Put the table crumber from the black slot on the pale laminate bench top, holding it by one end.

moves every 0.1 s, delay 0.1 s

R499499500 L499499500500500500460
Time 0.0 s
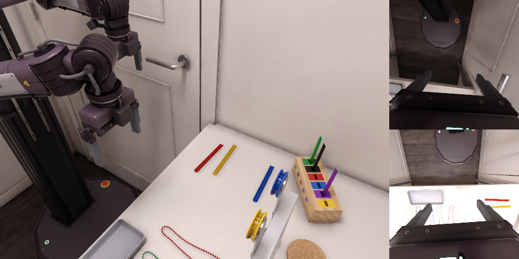C541 R456608361500600500549500587110e370576374 L446610439500600500549500587110e377563498

R496499501 L504500497498500498460
R493500502500500499500 L512501492496501495460
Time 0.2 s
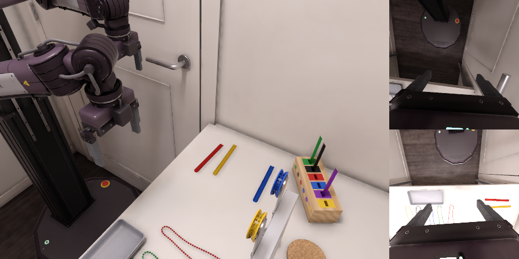C541 R456608361500600500549500587110e369576374 L446610438501600499549501587110e377563497

R487500503499500498500 L523502485493502492500
R481499504498500497500 L534502479490502489500
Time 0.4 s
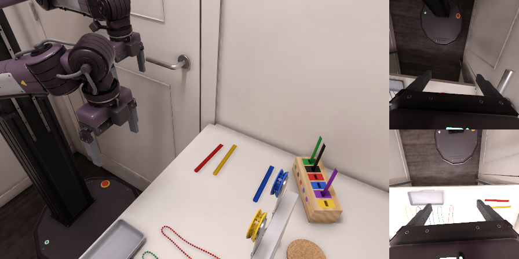C541 R453608362501600499549500587110e366576375 L451610435507600494550502586102e378564496

R475499505498500496500 L541500475488501487460
R472500506498500496500 L543498473487500486460
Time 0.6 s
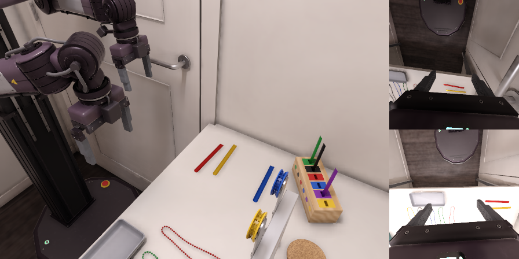C541 R448608363504600498549500587110e359577375 L461611430516598485552505586073e379566491

R470500507498500496500 L544496472487499486460
R470500507498500496500 L546494471488499486460
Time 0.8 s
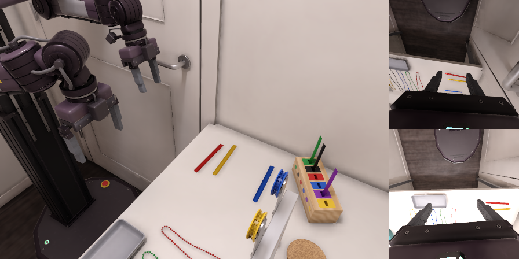C541 R442608365507600496549500587110e351577374 L471610423526594476552508585044e381569485

R472500507498500496500 L547491471488498486500
R475500506498500497500 L548489472488497486500
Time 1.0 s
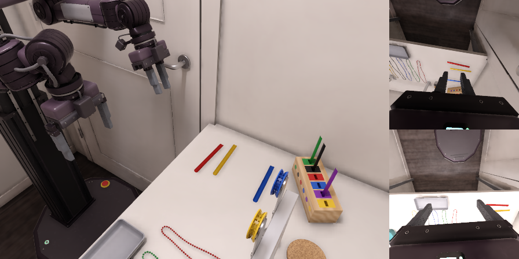C541 R436608366510599494549500587110e343576373 L481608417535588468551510585018e385571480

R480499505498500497500 L547487472489496487500
R487499504 L546484473490495488500
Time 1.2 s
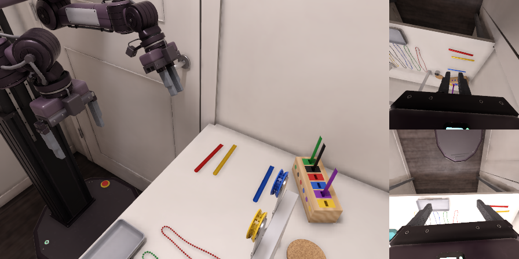C541 R431608367513599493549500587110e336574370 L492606411544581462550512586019e390573476

R492500503 L546482473491494488500
R497500501500500500500 L545481474492494489500
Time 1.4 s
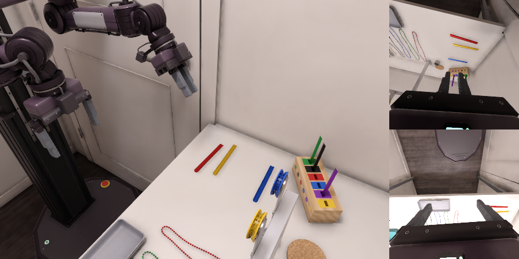C541 R430608368513599492549500587110e334573370 L502602404553575459548514587019e397575474

L544479476493493489500
L543476476494492489500
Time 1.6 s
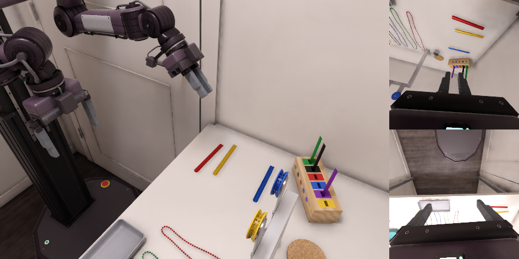C541 R430608367513599492549500587110e334573370 L512598399560568458544515588019e405577472

L542474477495492490500
L542473478496491490500
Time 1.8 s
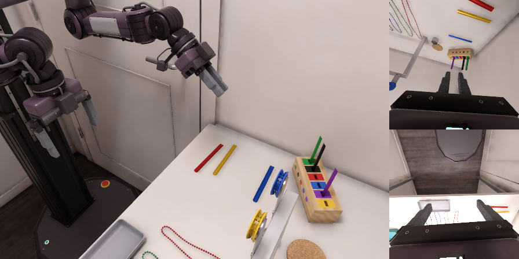C541 R430608367513599492549500587110e334573370 L522592394568562460540515590019e413577469

L541472478498490490500
L541471479499489491500
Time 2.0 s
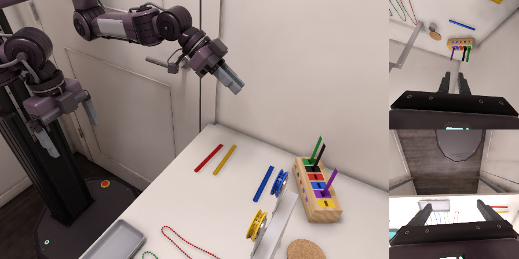C541 R430608367513599492549500587110e334573369 L531587389575556464534514593019e423576465

L540469482499489491500
L539468483500489491500
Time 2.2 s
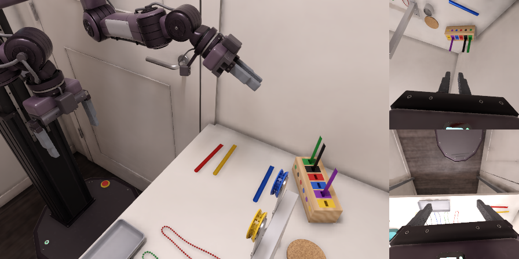C541 R430608367513599492549500587110e334573369 L540580385581550470527513595019e432573459

L539468484502488491500
L539467486504488491500
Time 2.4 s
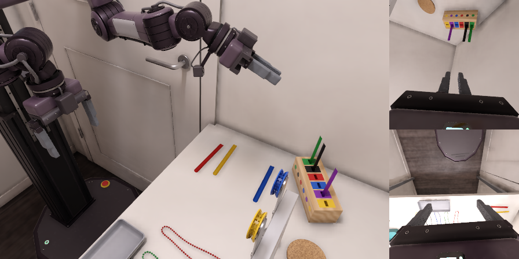C541 R430608367513599492549500587110e334573369 L549574381587545478519510598019e440569452

L537469489505489492500
L533474493504490493500
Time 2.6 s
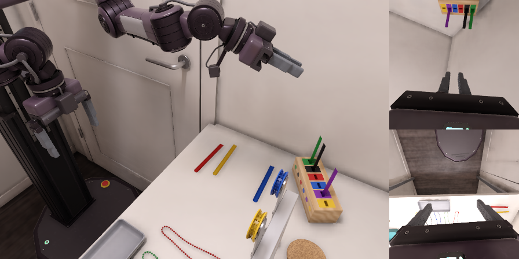C541 R430608367513599492549500587110e334573369 L558567378591540487511505599019e448562444

L526481498504492494500
L519488502503494495500
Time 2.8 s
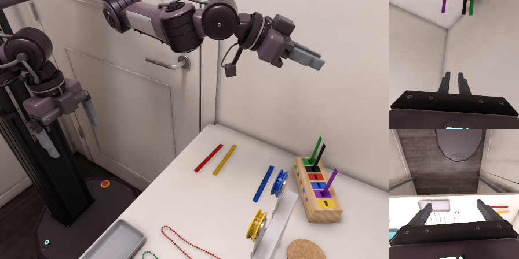C541 R430608367513599492549500587110e334573369 L565563377593536495505502600019e453557439

R498499502 L511493504502496497500
L504497503
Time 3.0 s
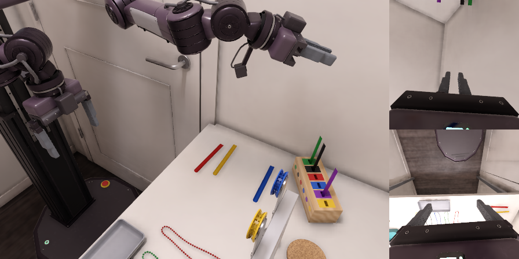C541 R430608367513599492549500587110e334573369 L568561378594534498502500600019e455554437

hold
hold
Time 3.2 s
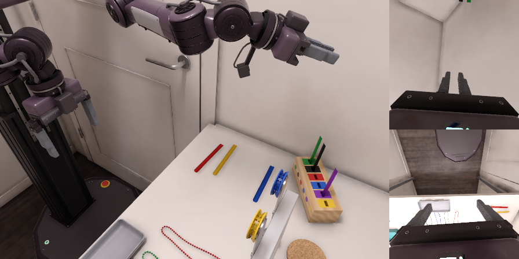C541 R429608368513599492549500587110e334573369 L568561378594534499502500600019e455554437

hold
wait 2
L498498502
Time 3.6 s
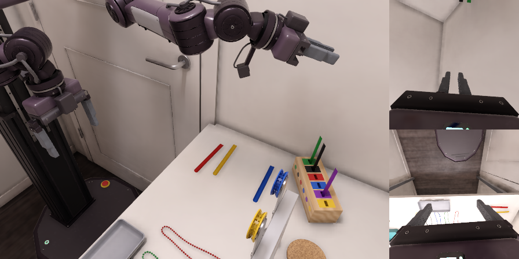C541 R429608367513599492549500587110e334573369 L568561378594534498502500600019e455554437

hold
hold
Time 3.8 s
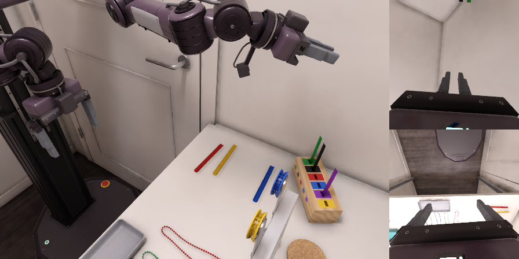C541 R429608367513599492549500587110e334573369 L568561378594534498502500600019e455554437

hold
L499500501
R499503501 L499502501
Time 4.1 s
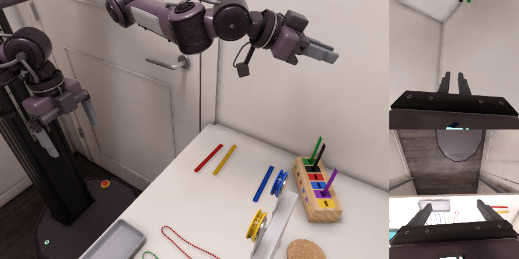C541 R429608367513599492549500587110e334573369 L568561378594534499502500600019e455554437

R499507501e503508502 L499506501e502505499
R499512501e503515503 L499511501e502512499
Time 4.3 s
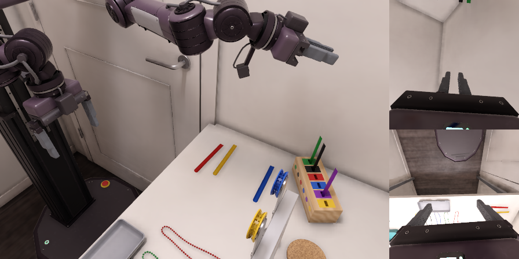C541 R429610368513599492549500587110e334574369 L568563378594534498502500600019e455555437

R500516500e503520502 L499516501e502516499
R500519500e502520501 L499519501e501518499
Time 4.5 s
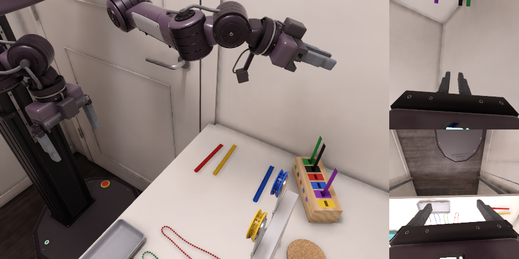C541 R429614367513599492549500587110e334578370 L568567378594534498502500600019e455559437

R499524501e501520500 L499523501e500519499
R499525501e501520499 L499524501e500519498
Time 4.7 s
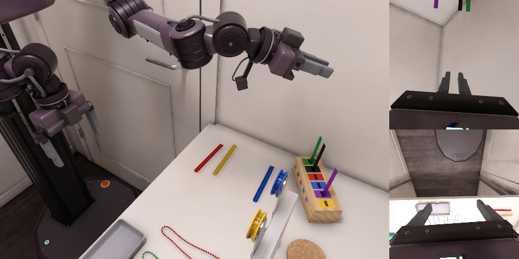C541 R430619367513599492549500587110e334583369 L568572378594534499502500600019e455564438

R499521501e502521500 L498521501e500519498
R499518501e502521502 L498518501e501519499
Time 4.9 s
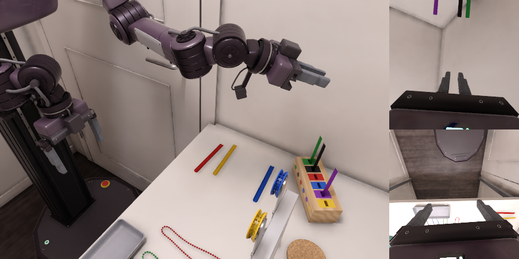C541 R429624367513599492549500587110e333587369 L568577378594534499502500600019e455568437

R499519501e502521502 L499518501e501518499
R499520501e502521501 L499520502e501518498
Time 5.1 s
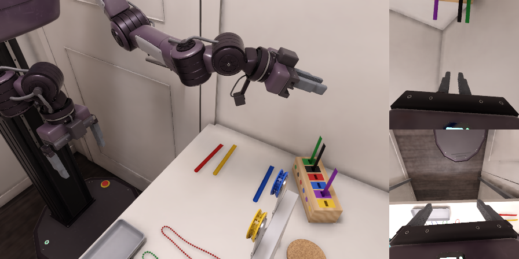C541 R429628368513599492549500587110e333592369 L568581378594534498502500600019e455573438

R499519501e502521501 L499519501e501518498
R500519500e502521501 L499519501e501518498
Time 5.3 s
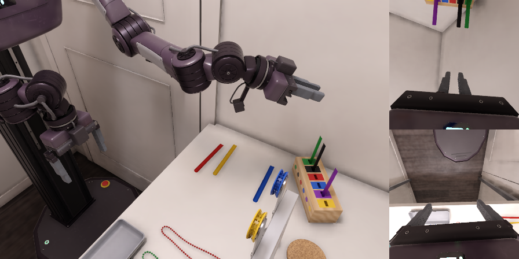C541 R429633368513599492549500587110e333596369 L568586378594534499502500600019e455577438

R500519500e503521501 L499518501e501518499
R499518501e502521502 L499517501e501518499
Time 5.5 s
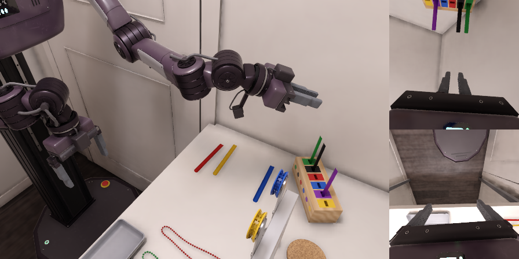C541 R430637367513599492549500587110e333600369 L568590378594534498502500600019e455582438

R499519501e502521501 L499518501e501518498
R499519501e502521501 L499518501e501518498
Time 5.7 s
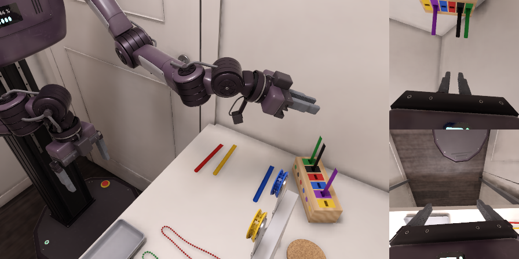C541 R429642367513599492549500587110e333605369 L568595378594534498502500600019e455586437

R499520501e502521501 L499519501e501518499
R499520501e502521501 L499519501e501518499
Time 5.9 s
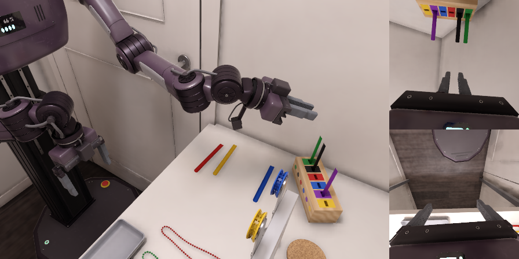C541 R429646368513599492549500587110e333609369 L568599378594534498502500600019e455590437

R499520500e502521501 L499520501e501519499
R499519500e502521502 L499519501e501519499
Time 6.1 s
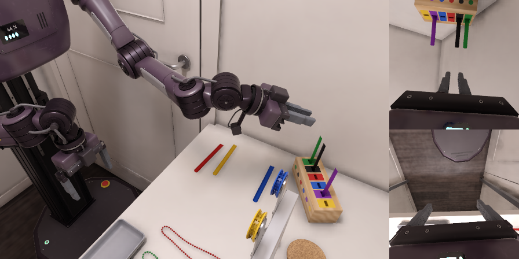C541 R429651367513599492549500587110e333614369 L568604378594534498502500600019e455595438

R499520501e502521502 L499519501e501519498
R500520501e502521501 L499519501e501519498
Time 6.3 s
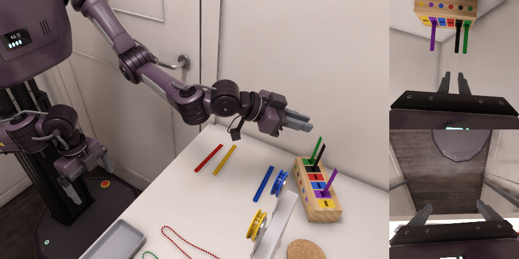C541 R429655367513599492549500587110e333618369 L568608378594534498502500600019e455599438

R500519501e503521501 L499519501e501518498
R499519501e502520501 L499519501e501518499
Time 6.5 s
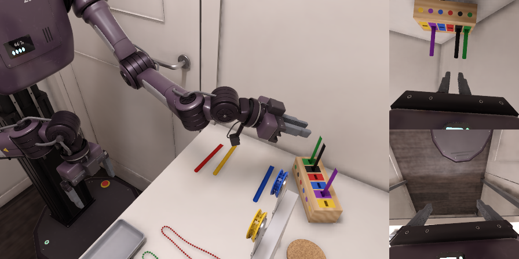C541 R429660368513599492549500587110e334623369 L568613378594534499502500600019e455604437

R499518501e502520501 L499518501e501518499
R499516500e502521502 L499516501e501518499
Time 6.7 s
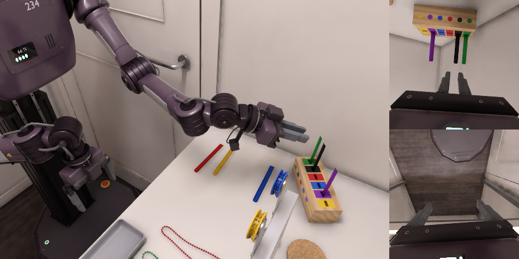C541 R429664368513599492549500587110e333627369 L568617378594534498502500600019e455608438

R500513500e504522503 L499512501e502517498
R500509501e503515502 L499508501e502511498
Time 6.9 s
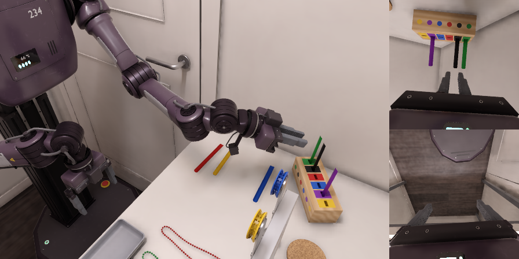C541 R429667367513599493549500587110e334632370 L568620378594534499502500600019e455613437

R499504501e502506501 Le501504499
hold
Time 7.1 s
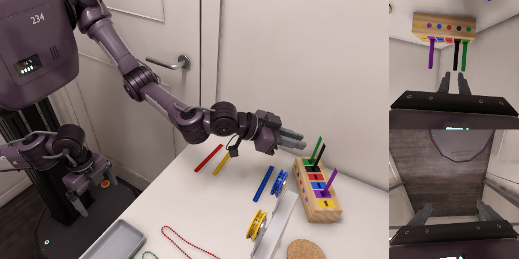C541 R430668368513599493549500587110e334633370 L568621378594534499502500600019e455614438

hold
hold
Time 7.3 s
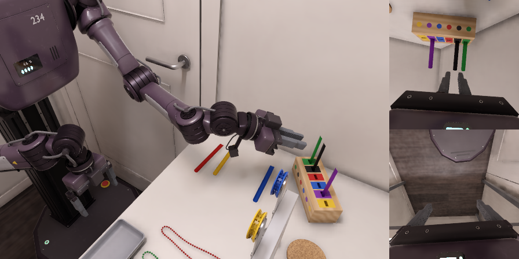C541 R429668368513599492549500587110e334633370 L568621378594534498502500600019e455614438

L506503501
L512506502500499500500
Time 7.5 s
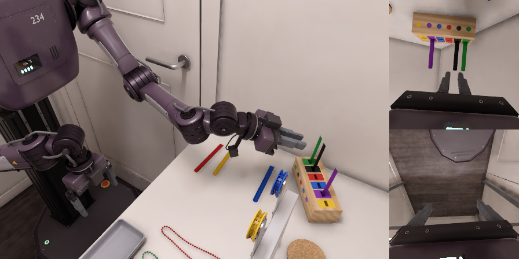C541 R429668368513599492549500587110e334633370 L569622378594534498502500600019e456613437

L517507502
L519507502500499500500
